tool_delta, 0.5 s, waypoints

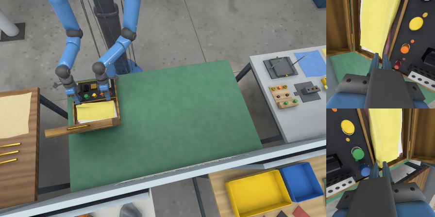R -496 1089 432, 11 88 -46, 19 -47 -86, 14. L -299 1091 466, 10 89 -46, -18 47 87, 14. Base. Camera 1166, 7 94 34, 100 -7 0

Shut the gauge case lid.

R500512456512499500500 L501494451488500500500 B500500500
